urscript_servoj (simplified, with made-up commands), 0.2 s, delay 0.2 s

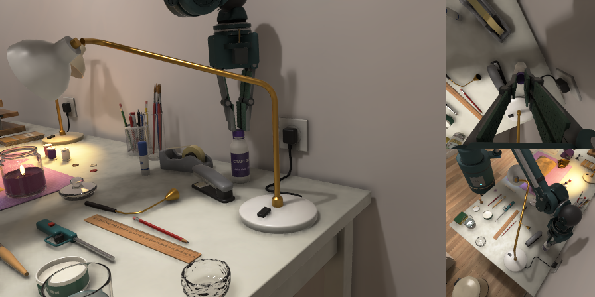R joints -31 46 124 0 90 107, 869 493 159, 0 0 -100, 97 23 0, 18. Torso joints 168. Camera 767 -472 363, 6 96 -27, 99 -8 -6
servoj([-0.5325, 0.7970, 2.1715, -0.0041, 1.5736, 1.8693])
rq_move(227)
set_torso([0.168])

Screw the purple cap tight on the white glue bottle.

servoj([-0.5304, 0.7928, 2.1629, -0.0017, 1.5740, 1.9456])
